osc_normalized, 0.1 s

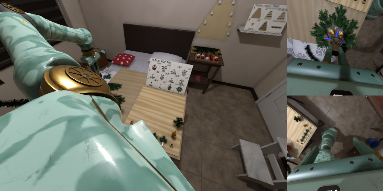R 337 -235 650, 0 0 -100, 0 -100 0, 110. L 124 735 397, 0 0 -100, -79 -61 -1, 19. Base. Head 56 49. Camera 60 65 819, 37 55 -75, 83 -56 0

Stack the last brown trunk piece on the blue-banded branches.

[0.000, 0.000, 0.000, 0.000, 0.000, 0.000, -1.00, 0.000, 0.000, -0.015, 0.000, 0.000, 0.000, 1.00, 0.000, 0.000, 0.000, 0.000, 0.000]
